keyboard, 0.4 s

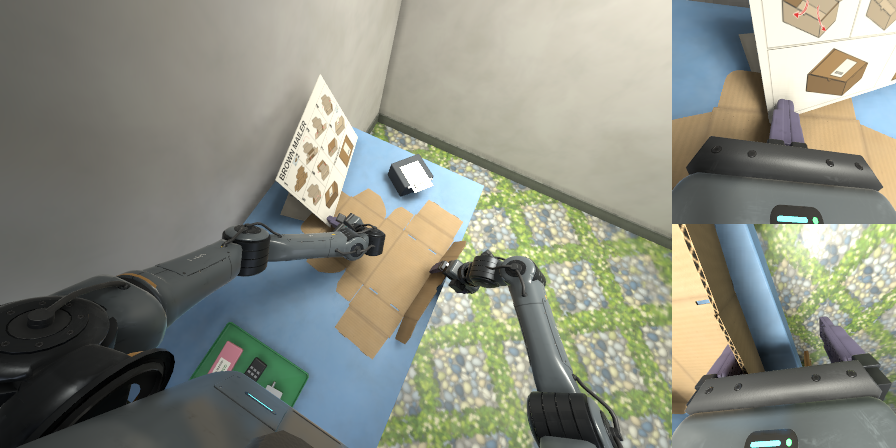R 372 863 140, -8 99 7, 79 10 -60, 94. L -14 842 342, -59 58 56, 68 -1 73, 0. Base. Camera 1673, 0 93 36, 100 0 0

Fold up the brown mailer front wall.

-
